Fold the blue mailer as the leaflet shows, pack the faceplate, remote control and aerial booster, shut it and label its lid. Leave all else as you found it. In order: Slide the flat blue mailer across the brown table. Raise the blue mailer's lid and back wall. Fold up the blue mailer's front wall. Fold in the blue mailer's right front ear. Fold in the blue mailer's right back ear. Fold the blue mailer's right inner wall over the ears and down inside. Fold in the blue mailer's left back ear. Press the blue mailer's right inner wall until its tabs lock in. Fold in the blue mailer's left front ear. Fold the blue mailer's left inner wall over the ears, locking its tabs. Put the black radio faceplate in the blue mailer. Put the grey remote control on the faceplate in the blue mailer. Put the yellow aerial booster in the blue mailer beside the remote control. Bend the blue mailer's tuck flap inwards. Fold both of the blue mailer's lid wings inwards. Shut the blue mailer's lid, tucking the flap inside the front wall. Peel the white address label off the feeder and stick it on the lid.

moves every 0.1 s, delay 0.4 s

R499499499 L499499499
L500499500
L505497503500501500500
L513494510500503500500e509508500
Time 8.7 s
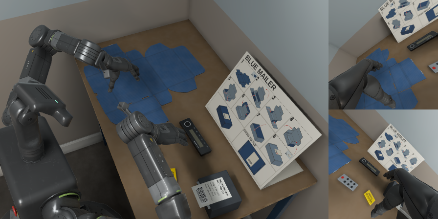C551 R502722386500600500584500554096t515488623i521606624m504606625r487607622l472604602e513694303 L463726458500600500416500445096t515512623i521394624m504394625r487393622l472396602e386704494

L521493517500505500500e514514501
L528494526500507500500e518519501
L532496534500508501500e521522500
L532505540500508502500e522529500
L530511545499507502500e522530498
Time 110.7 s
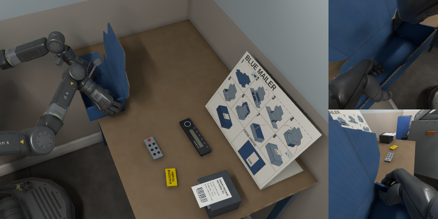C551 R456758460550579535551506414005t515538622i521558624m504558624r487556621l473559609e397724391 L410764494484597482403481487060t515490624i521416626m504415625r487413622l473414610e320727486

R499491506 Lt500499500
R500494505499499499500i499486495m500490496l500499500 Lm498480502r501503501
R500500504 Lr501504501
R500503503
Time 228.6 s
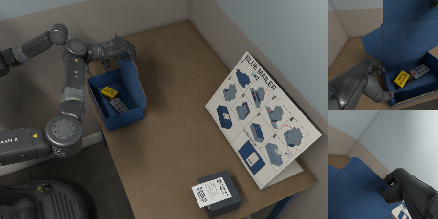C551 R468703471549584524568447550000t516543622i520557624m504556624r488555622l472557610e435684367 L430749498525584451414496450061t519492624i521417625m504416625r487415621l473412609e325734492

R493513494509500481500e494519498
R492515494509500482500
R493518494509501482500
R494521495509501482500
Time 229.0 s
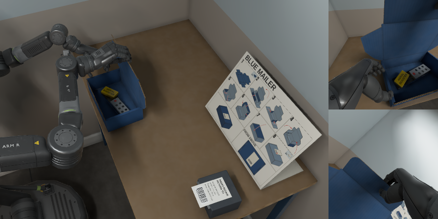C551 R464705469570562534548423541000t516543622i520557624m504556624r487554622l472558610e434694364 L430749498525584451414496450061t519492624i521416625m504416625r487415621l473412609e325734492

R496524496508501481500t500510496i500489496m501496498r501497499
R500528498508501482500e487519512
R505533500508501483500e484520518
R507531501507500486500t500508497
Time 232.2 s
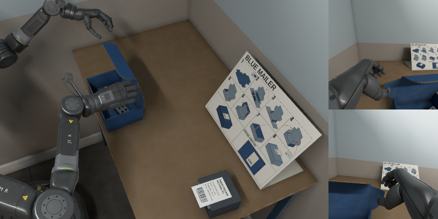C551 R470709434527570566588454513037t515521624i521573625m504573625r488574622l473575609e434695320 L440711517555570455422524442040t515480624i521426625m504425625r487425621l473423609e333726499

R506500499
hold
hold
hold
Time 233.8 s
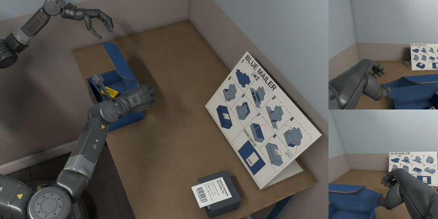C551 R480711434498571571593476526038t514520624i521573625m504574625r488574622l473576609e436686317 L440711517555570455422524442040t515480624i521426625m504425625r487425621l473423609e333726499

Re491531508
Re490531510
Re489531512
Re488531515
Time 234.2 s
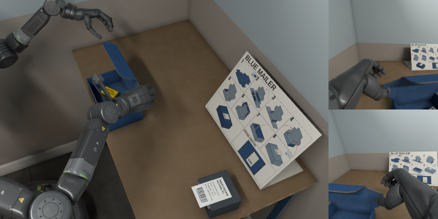C551 R480711434498571571593476526038t514520624i521573625m504574625r488574622l473576609e434696319 L440711517555570455422524442040t515480624i521426625m504425625r487425621l473423609e333726499

Re487530517
Re486530520
Re485529522
Re488521518
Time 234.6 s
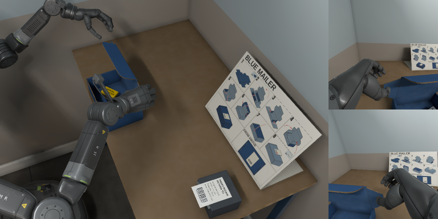C551 R480711434498571571593476527038t514520624i521573625m504574625r488574622l473576609e431705322 L440711517555570455422524442040t515480624i521426625m504425625r487425621l473423609e333726499

R500499499
hold
hold
hold
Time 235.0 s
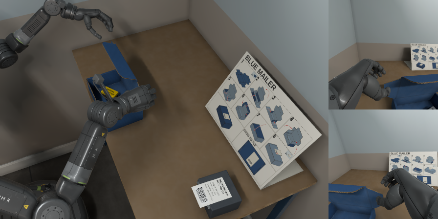C551 R480711434498571571593476527038t514520624i521573625m504574625r488574622l473576609e424719331 L440711517555570455422524442040t515480624i521426625m504425625r487425621l473423609e333726499

R499503503t501500500i500499500m500499500r500499500l500499500 L503503496r500502500l500501500
R499508509t501503500i500498500m500498500r500497500l500497500 L506508493t501494500i500503500m500501500r500504500l500504500
R498515515t501504500m500499500 L511515489t500498500i500502500r500501500l500501500
R499519519t501511498i500495499m500498499r500495500l500495500 L515519486t500496500i500505500m500504500r500504500l500504500
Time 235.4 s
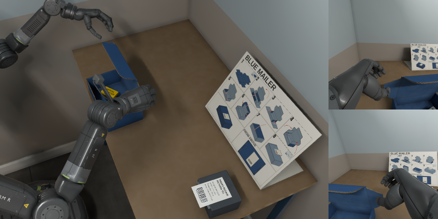C551 R480711434498571571593476526038t514520624i521573625m504574625r488574622l473576609e423720331 L440711517555570455422524442040t515480624i521426625m504425625r487425621l473423609e333726499

R499521521t500503500i500496500m500496500 L517521484t500497500i500505500m500504500r500504500l500504500
R499519519t499502500i500496500r500495500l500495500 L515518486i500505500m500504500
R499512512t499500501i500497501m500496501 L509512491t500497500i500505500m500504500r500504500l500505500
R499505505t500502500i500497500m500496500 L503505495t500497500m500504500r500504500
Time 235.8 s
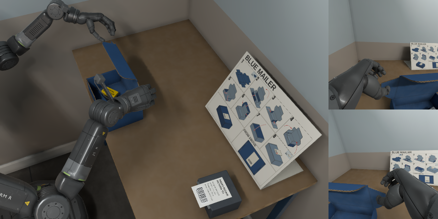C551 R480715438498571571593476527033t515523624i521571625m504572625r488571622l473573609e423721334 L443715514555570455422524442035t515477624i521428625m504426625r487428621l473426609e334727497

Rt500503500m500499500 Lt500497500m500504500
Rt501512497i500493498m500497499 Lt500495499i500503499m500501500
R499499499t500501500i500499500m500499500 Lt501487497i500508498m500503499
Rt500506498i500496499m500497499r500497500l500497500 Lt500498500i500502500m500504500r500503500l500503500
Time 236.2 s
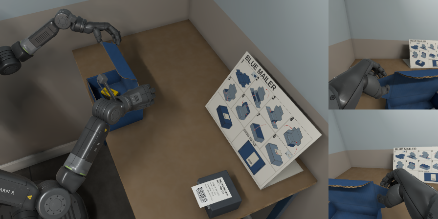C551 R480722445498571571593476527025t515527624i521566626m504568625r488566622l473568609e421723340 L449722510555570455422524442026t515474624i521434625m504432625r487433621l473431609e337730493

Rt499496502i500501501m500499501r500498500l500498500 Lt500499500m500501500
Rt500500501m499500500r500497500l500497500 Lt501492498i500504499m500503500
Rt501510497i500495499m500497499 Lt500502501i500499500m500499500
Rt500501500i501500500m500499500 Lt500494499i500504499m500502500
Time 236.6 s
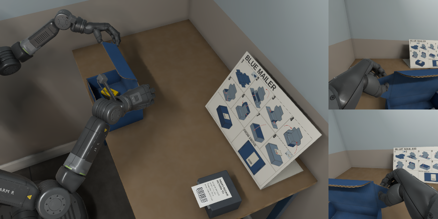C551 R480723445498571571593476526015t515533623i521562625m504565625r488565622l473567609e421724341 L449722510555570455422524442011t516464623i521441624m504436624r487436621l473434609e337730493

Rt501507498i500496499m500497500 Lt499506502i500497501m500501501
Rt501511496i500494498m500496499r500498500l499497500 Lt499502501m500499501r500502500l500503500
Rt502521491i499488496m500494498 Lt500494498i500502499m500502499
Rt502518492m500495498r500495500l500496500 Lt500501500i500499500m500501499l500502500
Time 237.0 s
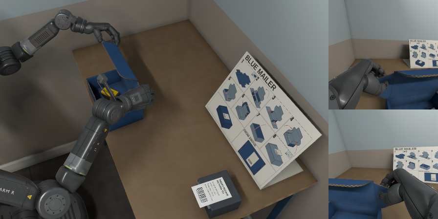C551 R480723445498571571593476526007t516539622i521559624m504562624r488562622l473564609e421724341 L449722510555570455422524442010t516464623i521441624m504437625r487438621l473436609e337730493

Rt501513494i500490496l500496500 Lt501492498i500504499m500504499
Rt501511495i500489496m500497499r500496500 Lt502485495i499508498m500505499
Rt501509496 Lt503478490i499512496m500506498
Rt501508497i499491497 Lt501486494i499508497m500503499r500504500l500503500
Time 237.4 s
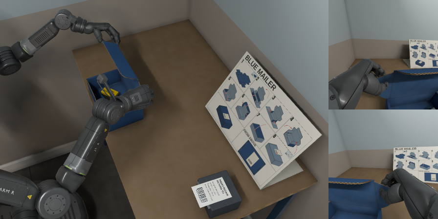C551 R480723445498571571593476526000t516545620i520558624m504558623r488560622l472561609e421724341 L449722510555570455422524442006t515461623i521441624m504439624r487440621l472439609e337730493

Rt501506498i499493498m500499500r500498499 Lt500495498i500506498r500505500l500505500
Rt501514494i499488496m501497499r500497499 Lt501488495i500510496m500505498
Rt502517492i500487495l500499500 Lt502484492i500512495
R499499499500501501500t502518492i500486495m500496499 L499499499499499500500t502482491i499513495m500505498r501503499
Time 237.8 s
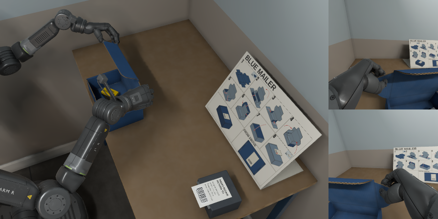C551 R480723445498571571593476526000t516544621i521557624m504557623r488557622l472558609e421724341 L449722510555570455422524442000t516455621i521443624m504442624r487440621l472439609e337730493

R498498499500503501500 L499498498499497501500t502482492
R496498499500507503500m500496498r500497499 L498498497498493502500l501502499
R495499499499513506500t502519492i498485494m500495498l501499500 L497499496496487504500m501505498
R494499499499517508500 L496499495495483506500t502481491i500513495
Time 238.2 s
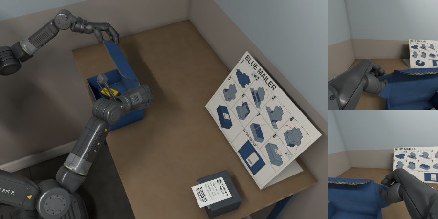C551 R480723445498571571593476526000t516544621i521557624m505557624r488556622l472558609e421724341 L449722510555570455422524442000t516456621i521443624m504443624r487443622l472443610e337730493

R493499500499519508500 L496499494494481507500
R493499500499519508500e495503520 L496499494494481506500
R494500501499519509500e503495514 L497499494494481506500
R494500501500519509500e510488510 L497499493493481506500m500506498l500501500
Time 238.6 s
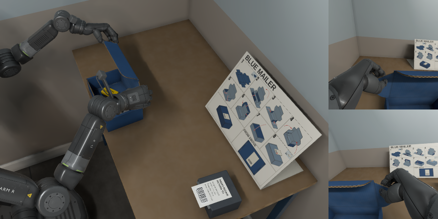C551 R479722445503571570597482514000t516544622i521556625m504556624r487556622l473558609e419725343 L448722509558571459429519432000t516456622i520444624m504443624r488443622l472444609e337731491

R494500502501519509500e512486510 L498499493493482505500
R493500502501519509500t503520490m501495498r501495498l499499500e508488514 L498499492493481504500
R493500502502519508500e501494520 L498500492493481503500
R492501502503519507500 L498500491493481502500e512501485
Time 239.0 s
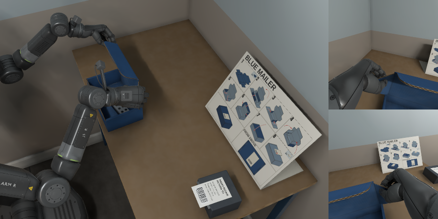C551 R477722445513573567599493489000t516543622i520556625m503557624r487556622l473558609e417727350 L447722508561573469448508415000t515457622i521445624m504443624r488442622l472443609e341734485

R491501503504519505500 L497501490493481500500e508501492
R489502503505519504500t503521490r500496498l500498500 L497501489493481498500t503479490i500510496l502501500e504500495
R489502503506519504500 L497502489493482497500e502500499
R488503503508519503500l501498499 L496502489493482495500e499499501
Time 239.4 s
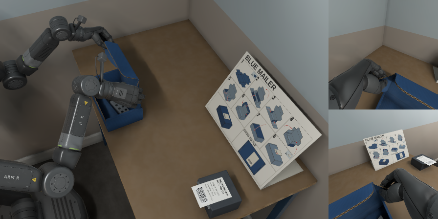C551 R476722446523573565593503464000t515543622i520555625m504557624r487557622l472557609e420723356 L446722506565573479472497404000t515457622i521445624m504443624r488442622l471443609e347736478

R488504502509518501500 L495503489494482493500e497502500
R486505502510517499500 L494504488494483491500e494504498
R486506501511516497500e489507507 L493505487495484490500e493508492
R485508501512515495500e492507501 L492507488497486488500e488510489
